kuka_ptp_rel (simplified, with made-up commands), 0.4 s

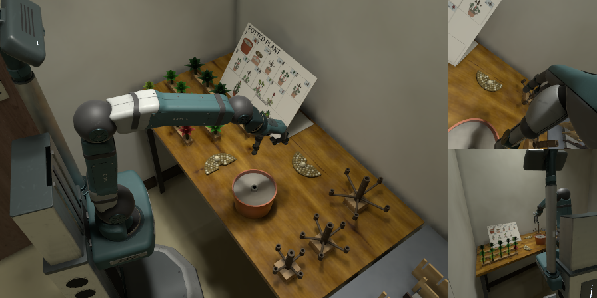R joints -1 -1 110 34 -4, 553 24 1015, 1 -4 -100, 100 7 1, 63, tips 15 -8 124, 15 97 125, 6 44 75. Torso joints 474. Base. Camera 180 -699 1976, 19 61 -77, 96 -30 0

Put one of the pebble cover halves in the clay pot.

PTP_REL {A1 -6.72, A2 -2.25, A3 10.34, A4 -9.86, A5 -10.10}
GRIP(34.9)
SET_thumb({thumb_x 0.2, thumb_y 12.1, thumb_z -10.6})
SET_index({index_x 1.0, index_y -13.9, index_z -14.8})
